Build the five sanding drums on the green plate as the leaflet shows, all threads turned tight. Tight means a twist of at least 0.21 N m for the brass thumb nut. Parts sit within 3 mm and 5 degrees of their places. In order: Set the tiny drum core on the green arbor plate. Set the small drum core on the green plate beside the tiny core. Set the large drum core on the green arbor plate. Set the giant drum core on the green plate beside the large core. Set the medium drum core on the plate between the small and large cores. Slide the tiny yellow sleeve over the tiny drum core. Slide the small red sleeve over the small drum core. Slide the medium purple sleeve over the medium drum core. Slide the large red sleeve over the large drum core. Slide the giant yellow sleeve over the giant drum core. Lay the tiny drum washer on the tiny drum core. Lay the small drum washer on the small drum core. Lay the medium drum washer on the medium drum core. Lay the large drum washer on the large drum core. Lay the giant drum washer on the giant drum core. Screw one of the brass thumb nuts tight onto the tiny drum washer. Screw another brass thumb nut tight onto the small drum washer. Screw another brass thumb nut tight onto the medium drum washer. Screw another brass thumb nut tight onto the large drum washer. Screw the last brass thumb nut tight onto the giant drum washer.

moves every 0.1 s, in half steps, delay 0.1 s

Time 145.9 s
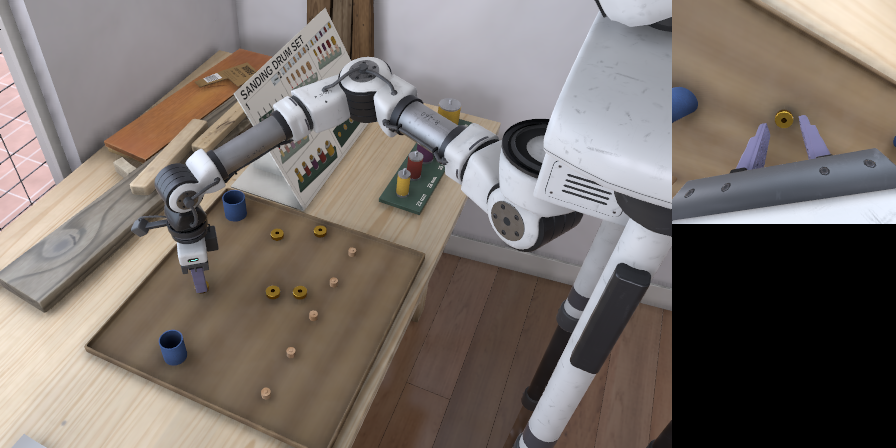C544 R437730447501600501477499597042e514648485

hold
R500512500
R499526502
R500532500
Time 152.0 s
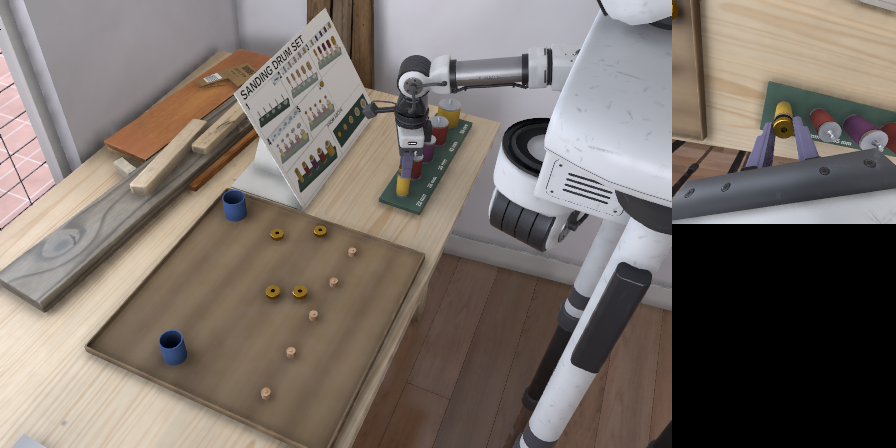C544 R540718515501600500523499597026e624641488

R499500502502626501500
R499500502503626500500
R499500502500626500500
R499500502500626500500
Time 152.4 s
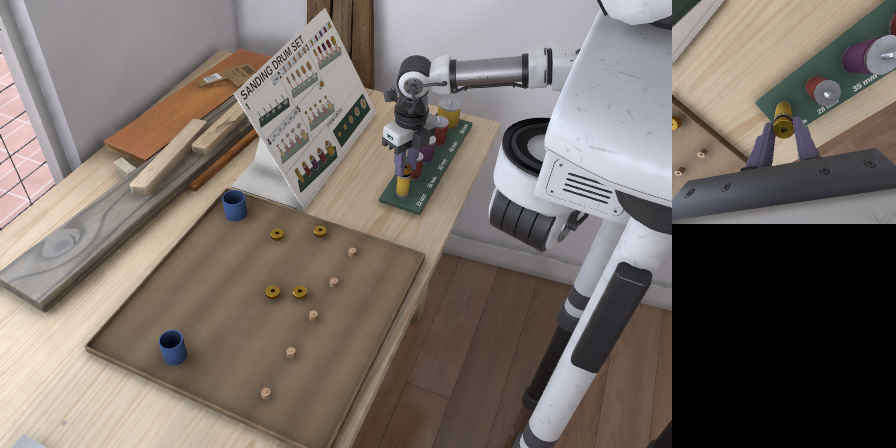C544 R540718515501600500584499554026e624640488

R499500502501626498500
R499500502503624500500e500500500
R499500502502624501500
R499500502500626500500
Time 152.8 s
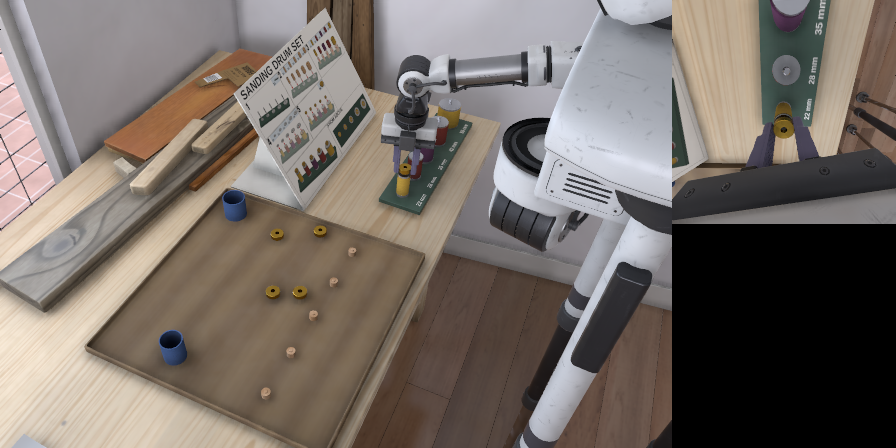C544 R540718515501600500595499470026e623639488

R499500502500626500500
R499500502502626501500
R499500502500618500510
R499500502500578500509
